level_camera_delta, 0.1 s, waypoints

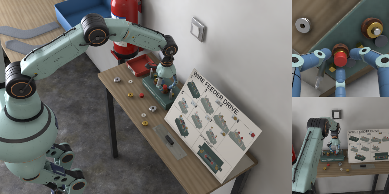R 104 1269 1252, 0 100 -1, 64 1 76, 36, tips 0 -26 146, 22 13 146, -22 13 147. Base. Camera 1361, 0 73 68, 100 -1 0

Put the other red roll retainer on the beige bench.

R500500500500500500501t500500500i500500500m500500500 B500500500
